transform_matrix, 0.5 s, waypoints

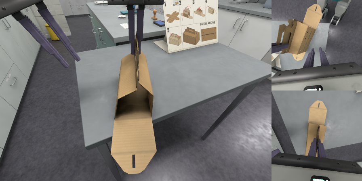R 509 -39 169, 0 0 -100, -5 -100 0, 6. L 443 139 181, 8 -26 -96, -52 81 -26, 21. Base. Head -5 44. Camera 152 -7 335, 72 -6 -69, -9 -100 0
right matrix: 0.999 -0.053 0.002 0.509 -0.053 -0.999 -0.002 -0.039 0.002 0.002 -1.000 0.169; gripper: 0.006
left matrix: -0.849 -0.522 0.080 0.443 -0.523 0.811 -0.261 0.139 0.072 -0.263 -0.962 0.181; gripper: 0.021
base: 0.000 0.000 0.000
head: -0.089 0.767

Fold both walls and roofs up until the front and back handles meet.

right matrix: 0.999 -0.053 0.001 0.510 -0.053 -0.999 -0.002 -0.033 0.002 0.002 -1.000 0.155; gripper: 0.009
left matrix: -0.787 -0.615 0.037 0.450 -0.594 0.742 -0.312 0.156 0.165 -0.267 -0.949 0.169
head: -0.092 0.766
